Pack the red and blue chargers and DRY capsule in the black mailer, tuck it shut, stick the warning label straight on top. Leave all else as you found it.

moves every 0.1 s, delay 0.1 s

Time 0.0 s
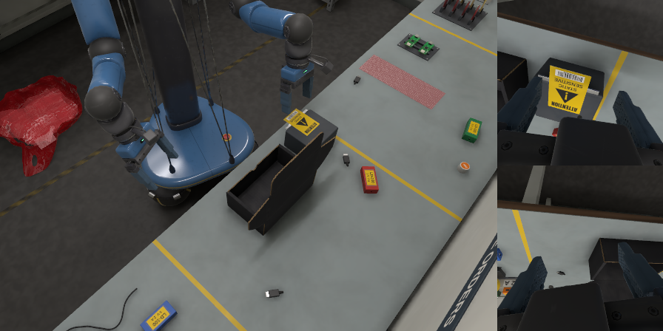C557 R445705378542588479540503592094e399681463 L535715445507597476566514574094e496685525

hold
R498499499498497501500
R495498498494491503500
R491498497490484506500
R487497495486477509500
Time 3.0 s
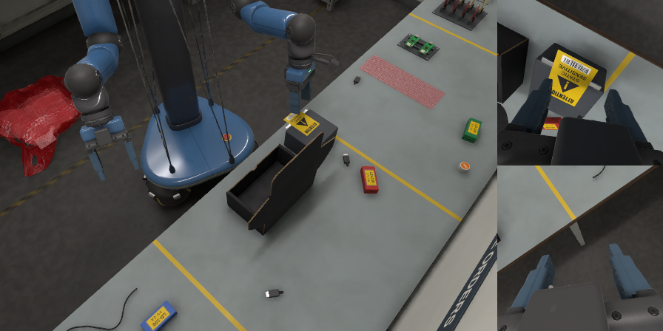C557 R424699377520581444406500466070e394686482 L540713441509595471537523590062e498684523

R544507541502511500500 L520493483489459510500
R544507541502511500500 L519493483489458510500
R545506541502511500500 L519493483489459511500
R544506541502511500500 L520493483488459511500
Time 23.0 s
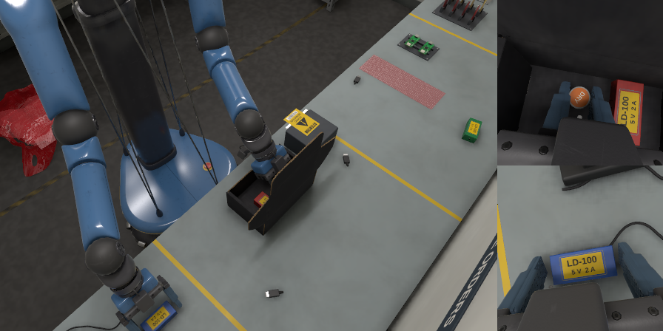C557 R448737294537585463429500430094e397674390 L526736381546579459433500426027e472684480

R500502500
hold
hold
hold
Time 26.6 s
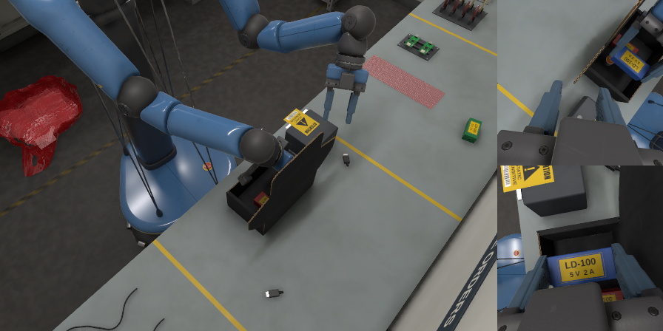C557 R524712391535585539574500433078e433665406 L555686405488583445402500522046e503674477

hold
hold
R501500499 L501501500
hold
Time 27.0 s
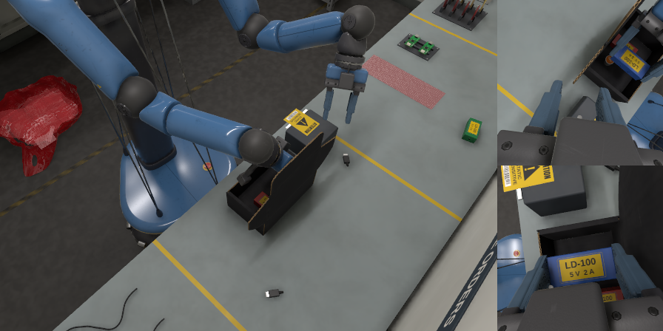C557 R524713391536585539574500432078e433665406 L555686405488583445402500521046e503674477

hold
hold
R501509502
R502519504500499499500
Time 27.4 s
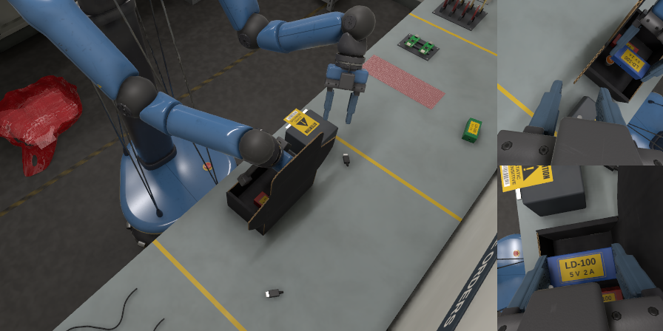C557 R524713391536585539574500432078e433665406 L555686405488583445402500521046e503674477

R503526505
R504530506
R505531506
R505531506
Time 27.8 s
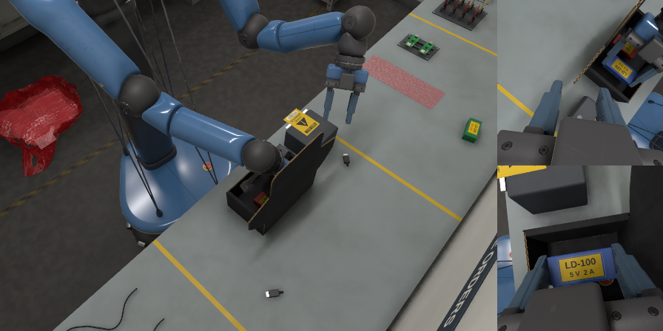C557 R526725393536585540574500433078e434664406 L555686405488583445402500521046e503674477

R505527505
R504521504
R502513502
R500505501500500500510
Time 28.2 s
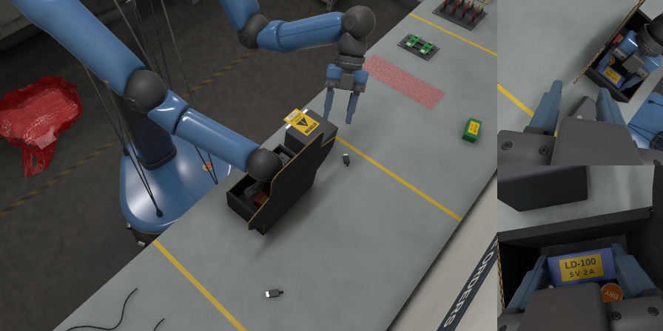C557 R528737395536585540574500433078e439660405 L555686405488583445402500521046e503674477

R500501500500500500509
R500500500
hold
hold
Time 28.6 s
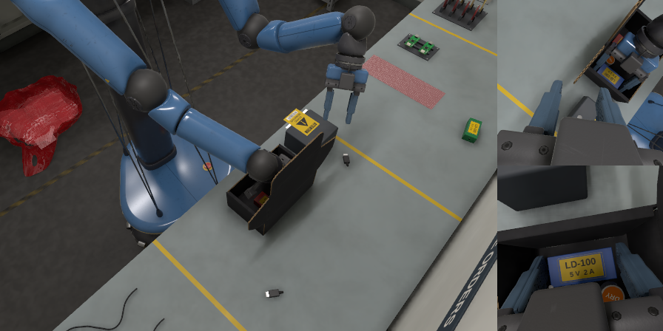C557 R528737395536585539574500433088e440659405 L555686405488583445402500521046e503674477

hold
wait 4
R499499501
hold
hold
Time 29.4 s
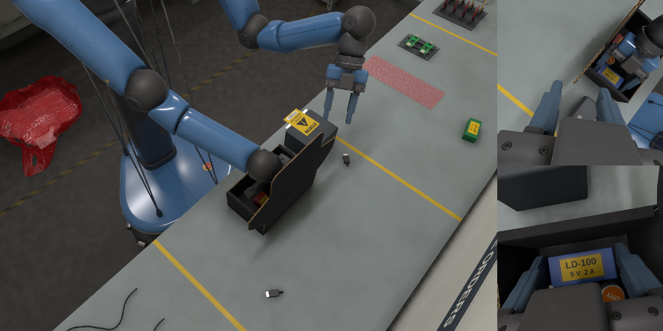C557 R528737396536585539574500433087e439659405 L555686405488583445402500521046e503674477

hold
R498490498 L499504497500505500500
R496477496 L499508494500511500500
R493463493 L498512491500517500500
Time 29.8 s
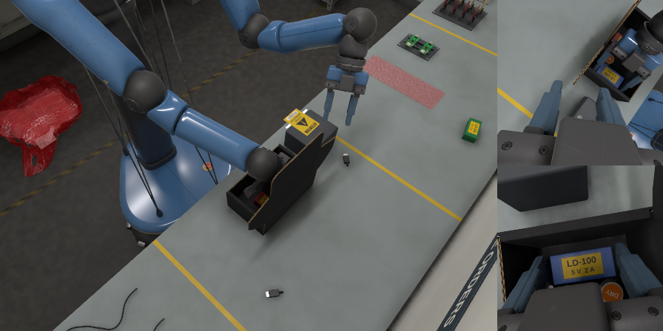C557 R527732395536585539574499433087e437662406 L555688404483583447404500529046e504673476

R490454492500500500494 L498514489500520499500
R483457493500502500500 L498513490500518499500
R475466495501506499478 L498509493500513500500
R462482499502510498500 L499504497500507500500
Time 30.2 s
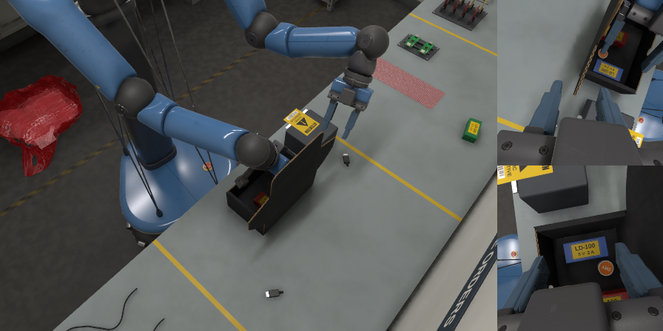C557 R522716392537585538572499431087e431667407 L554694400471583452414500551046e508669472

R450495502502513497463
R444498498501516496500
R445493489501517497484
R457482473500515498500
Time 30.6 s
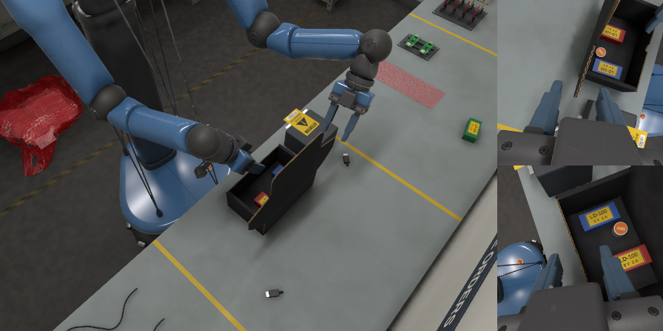C557 R497711389550582528553497415046e404682417 L554694400469583453416500555046e509668471

R472471459499512499500
R486466451499509501500
R495466448500507502500
R502469445500506502500
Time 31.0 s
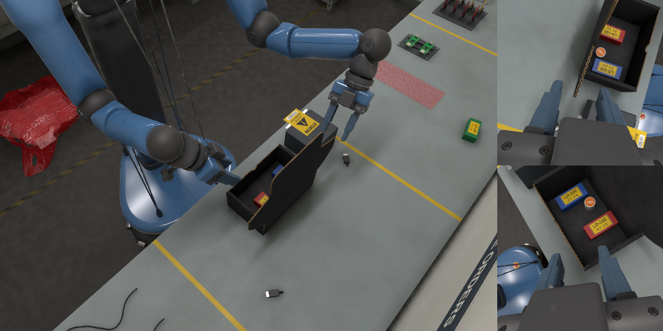C557 R489697369554582520540496408046e405680410 L554694400470583453416500555046e509668471

R507473443501505501500
R512480445502503501500
R515489451502499501500
R518501466501489501500 L500500500
